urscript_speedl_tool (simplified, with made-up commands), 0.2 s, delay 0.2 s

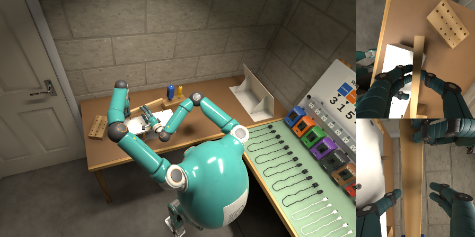R -102 1036 892, -63 1 78, -1 -100 0, 57, tips 0 -38 146, 12 36 147, -12 36 146. L -210 1022 847, 0 100 0, -61 0 79, 9, tips 0 15 144, 12 -11 146, -12 -12 146. Base. Camera 1234, 9 77 64, 99 -12 0

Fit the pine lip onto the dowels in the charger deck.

right: speedl(in_tool([-0.168, 0.039, -0.041, 1.09, -0.18, 0.15]), a=5)
right: rq_move(138)
right: set_thumb([0.000, 0.000, 0.000])
right: set_index([0.000, 0.000, 0.000])
right: set_middle([0.000, 0.000, 0.000])
left: speedl(in_tool([0.000, 0.000, 0.000, 0.00, 0.00, 0.00]), a=5)
left: rq_move(255)
left: set_thumb([0.000, 0.000, 0.000])
left: set_index([0.000, 0.000, 0.000])
left: set_middle([0.000, 0.000, 0.000])
set_base([0.000, 0.000, 0.00])
